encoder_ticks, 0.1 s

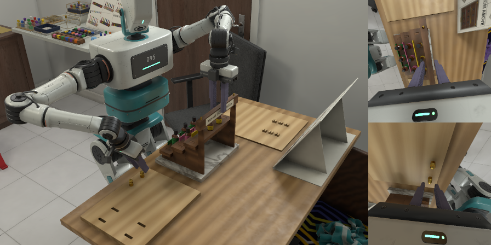R joints 98 84 -109 120 -70 67 -65, 340 -267 63, -4 46 -89, -100 -8 0, 32. L joints 120 4 -106 66 122 -91 153, 495 -4 254, 0 0 -100, 100 8 0, 32. Torso joints 343. Base. Camera 1242 -1005 922, -58 64 -51, 75 66 -3
3161,2999,804,3417,1253,2805,1305,32,3412,2089,844,2796,3441,1013,3788,32,343,0,0,2048

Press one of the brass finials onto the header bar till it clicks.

3142,2994,789,3411,1240,2774,1296,32,3438,2111,845,2807,3457,994,3779,32,345,0,0,2048
